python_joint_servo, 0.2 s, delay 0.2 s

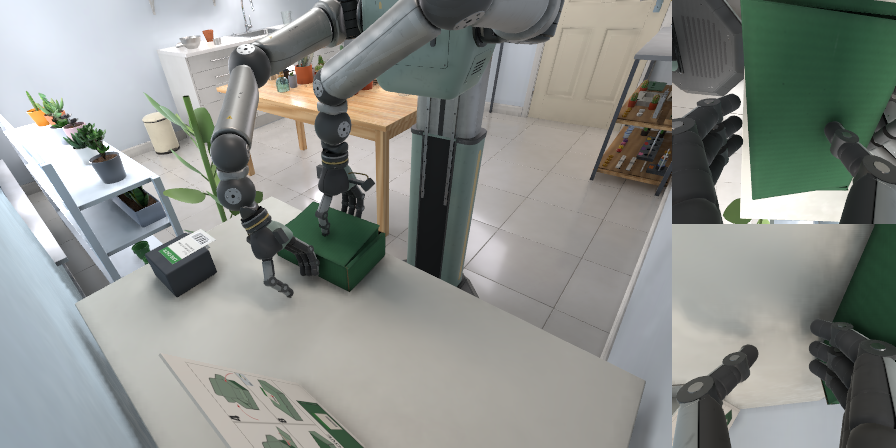R joints 80 11 -108 56 -51 26 -43, 612 18 836, -11 47 -87, -99 -11 7, 51, tips 0 -35 145, 23 34 147, 0 33 147, -23 33 147. L joints 104 5 -122 107 -57 3 12, 442 -1 894, 5 0 -100, 100 5 5, 83, tips 0 51 146, 23 -50 147, 0 -50 147, -23 -50 147. Torso joints 771. Base. Camera 949 490 1386, -58 -57 -58, -66 75 -9
right.servo_j([1.404, 0.192, -1.885, 0.978, -0.884, 0.462, -0.757])
right.gripper.move(0.051)
right.move_thumb(0.000, -0.035, 0.145)
right.move_index(0.023, 0.034, 0.147)
right.move_middle(0.000, 0.033, 0.147)
right.move_ring(-0.023, 0.033, 0.147)
left.servo_j([1.821, 0.085, -2.128, 1.861, -1.000, 0.046, 0.210])
left.gripper.move(0.083)
left.move_thumb(0.000, 0.051, 0.146)
left.move_index(0.023, -0.050, 0.147)
left.move_middle(0.000, -0.050, 0.147)
left.move_ring(-0.023, -0.050, 0.147)
torso.move(0.771)
base.move(0.000, 0.000, 0.000)

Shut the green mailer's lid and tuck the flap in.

right.servo_j([1.403, 0.198, -1.880, 0.990, -0.881, 0.451, -0.751])
right.move_index(0.023, 0.034, 0.146)
left.servo_j([1.783, 0.097, -2.121, 1.744, -1.001, 0.246, 0.103])
left.gripper.move(0.088)
left.move_thumb(0.000, 0.056, 0.145)
left.move_index(0.023, -0.049, 0.147)
left.move_middle(0.000, -0.049, 0.147)
